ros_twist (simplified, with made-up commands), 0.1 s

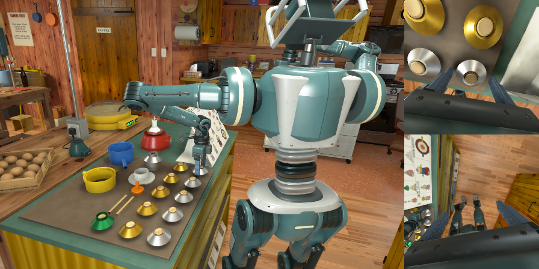R 396 -131 376, 0 0 -100, 0 -100 0, 110. L 272 275 38, -1 0 -100, 91 -41 -1, 82. Base. Camera -680 419 566, 92 -14 -36, -14 -99 3

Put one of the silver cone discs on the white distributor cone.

right_twist: {linear: {x: 0.000, y: 0.000, z: 0.000}, angular: {x: 0.00, y: 0.00, z: 0.00}}
right_gripper: {position: 0.110}
left_twist: {linear: {x: 0.000, y: 0.000, z: -0.019}, angular: {x: -0.03, y: -0.02, z: 0.00}}
left_gripper: {position: 0.082}
cmd_vel: {linear: {x: 0.000, y: 0.000}, angular: {z: 0.00}}
